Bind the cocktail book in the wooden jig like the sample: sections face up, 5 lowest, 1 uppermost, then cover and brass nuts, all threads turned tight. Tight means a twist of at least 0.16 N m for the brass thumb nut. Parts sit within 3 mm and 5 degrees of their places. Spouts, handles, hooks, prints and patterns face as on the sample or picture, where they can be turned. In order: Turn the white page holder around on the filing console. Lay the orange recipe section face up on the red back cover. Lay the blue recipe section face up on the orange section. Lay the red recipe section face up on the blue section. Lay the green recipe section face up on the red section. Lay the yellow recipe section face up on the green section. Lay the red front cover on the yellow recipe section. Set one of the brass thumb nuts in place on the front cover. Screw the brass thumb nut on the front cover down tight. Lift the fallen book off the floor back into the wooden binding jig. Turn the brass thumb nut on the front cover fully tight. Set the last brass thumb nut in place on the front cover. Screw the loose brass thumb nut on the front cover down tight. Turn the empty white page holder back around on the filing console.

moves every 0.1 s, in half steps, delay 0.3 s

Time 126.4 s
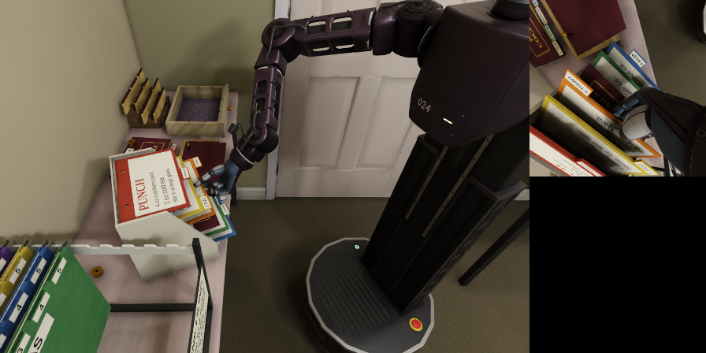C545 R461642383410505456505600502000t512534604i521544605m504545605r492533553l482533548e512579452

R595496545497500507500
R593494558498504502500r500500498l500500498
R581492574500510498500e538488559
R550492593501516496500
R517494607501520496500
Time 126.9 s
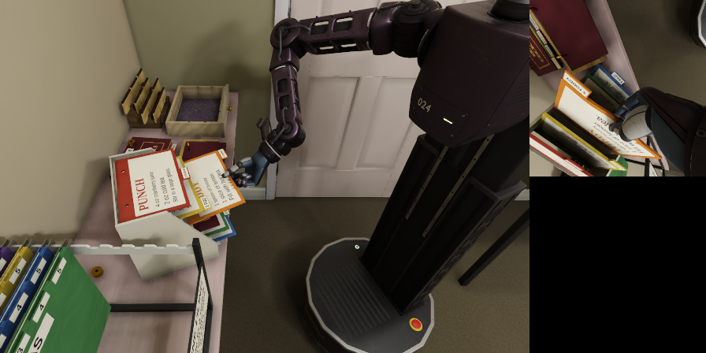C545 R479642392410499456499600500000t512535603i520544605m505545605r492533550l482533546e519582463

R486502612501522494500r500501499l500501499
R463508611501522494500
R446518604503522493500
R434526594503522493500
R431538576503522491500i494477486r500501499l500501499
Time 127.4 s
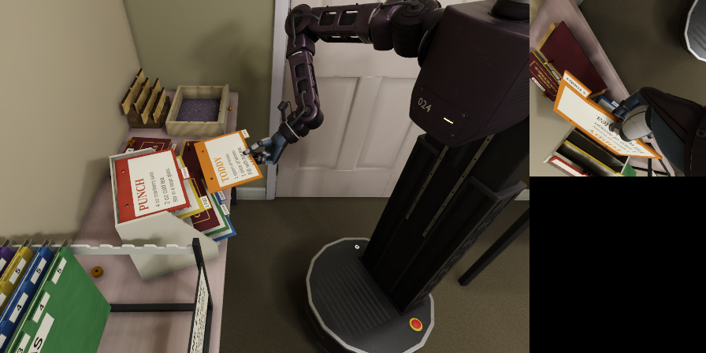C545 R488641414405502468502600500000t512535603i520544605m505545605r492533549l482533544e529576478

R432544558501524492500
R443546534501522494500
R455544520501520494500
R471534507503516495500r499501500
R484522501501512496500
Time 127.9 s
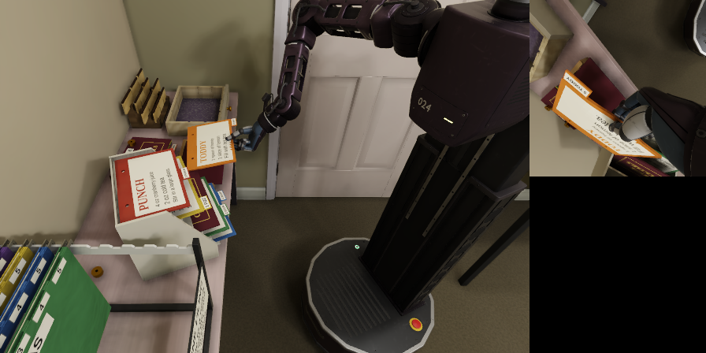C545 R474648436401508486508600500000t512535603i520544605m505545605r492535547l482535543e533573482

hold
hold
hold
R500512500497500507500
R498526500494500511500e494520487
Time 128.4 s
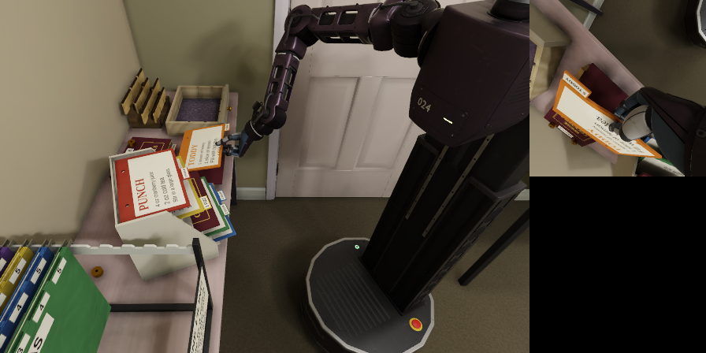C545 R466656439401512498512599500000t512535603i520544605m505545605r491536547l482535543e528578476

R500530500494500511500
R502522500497500509500
R504516499
R502512500
R502510498
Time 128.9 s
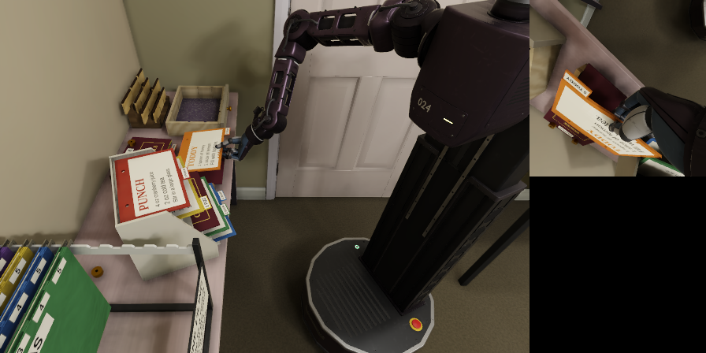C545 R466659439400507497507600497000t512535603i520544605m505545605r491536547l482535543e527580474

R502510498
R502512500
R502510500
R502506500
hold
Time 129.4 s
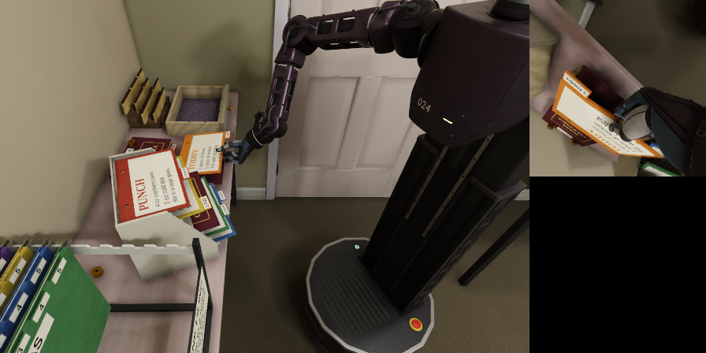C545 R466662439400505497505600497000t512535603i520544605m505545605r491536547l482535543e527583473

R500500498
hold
hold
R502502498501498496500
R500504498500498490500
R498502498499500484500
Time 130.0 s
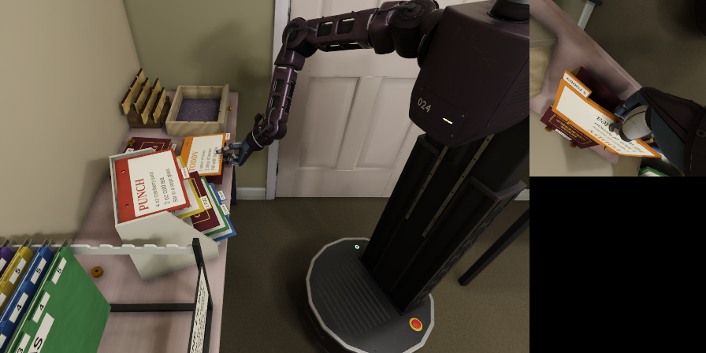C545 R466664439400505497505600497000t512535603i520544605m505545605r491536547l482535543e526584472

R498500498500500478500t505530482i495482490m498484490
R498498498503500471500t502511495i498494497m499494497
R498496500505500467500t500499500i500501500m500501500
R498492500506500465500t500497500i500503500m500503500
R500492500506498463500t500496500i500505500m500505500
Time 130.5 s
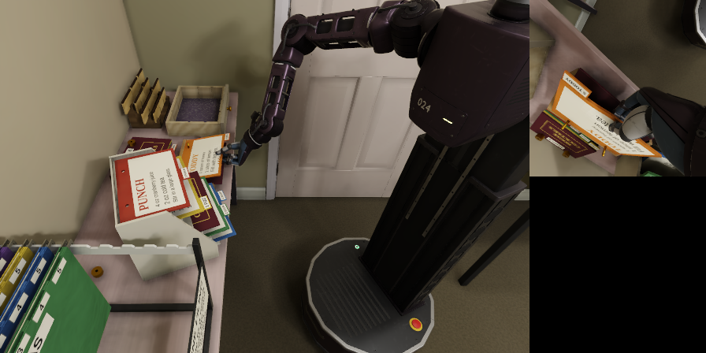C545 R466665439401517497517599497000t512534603i520544605m506545605r491536547l482535543e526582472

R500498498504498463500t500495500i500506500m500506500r500500501l500499503e482472487
R502502498502500463500t500496501m500504500r500499505e486484486
R508506497501500467500i500502500l501499505
R516506497499500472500r500499502l500499502e495498495
R520508499499500482500r500500502l500500501e500504500
